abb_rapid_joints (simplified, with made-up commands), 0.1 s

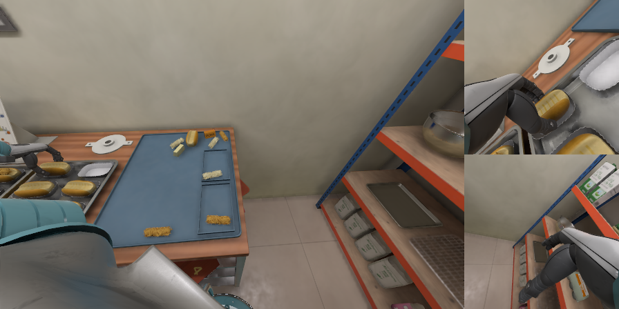R joints 76 57 -31 122 67 -107 45, 482 -299 271, 0 0 -100, 100 0 0, 96, tips 15 -12 123, 21 106 124, 4 106 125. L joints 131 116 -110 38 103 -58 -50, 137 844 44, 0 0 -100, -83 -56 0, 43, tips 15 -13 124, 21 -71 126, 4 -71 125. Torso joints 256. Base. Head 32 44. Camera 159 43 494, 61 38 -69, 52 -85 0
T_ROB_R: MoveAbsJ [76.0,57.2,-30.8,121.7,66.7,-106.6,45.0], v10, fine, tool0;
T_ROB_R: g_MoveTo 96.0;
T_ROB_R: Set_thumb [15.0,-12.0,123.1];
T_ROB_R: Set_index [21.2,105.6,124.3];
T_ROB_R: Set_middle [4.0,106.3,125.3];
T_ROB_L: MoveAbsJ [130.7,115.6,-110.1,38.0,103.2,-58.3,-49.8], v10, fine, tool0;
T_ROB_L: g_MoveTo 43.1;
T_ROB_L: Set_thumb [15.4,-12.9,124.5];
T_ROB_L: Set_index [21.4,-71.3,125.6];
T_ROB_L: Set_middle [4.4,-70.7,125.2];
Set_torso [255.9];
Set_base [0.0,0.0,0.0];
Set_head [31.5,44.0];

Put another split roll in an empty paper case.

T_ROB_R: MoveAbsJ [75.9,57.3,-30.7,121.7,66.7,-106.5,45.0], v10, fine, tool0;
T_ROB_L: MoveAbsJ [125.5,120.8,-108.4,48.3,100.0,-53.7,-38.9], v500, fine, tool0;
T_ROB_L: g_MoveTo 28.3;
T_ROB_L: Set_thumb [15.8,-18.1,124.3];
T_ROB_L: Set_index [21.4,-68.8,125.2];
T_ROB_L: Set_middle [4.4,-68.0,124.5];
Set_base [-0.2,0.0,0.0];
Set_head [31.4,44.0];
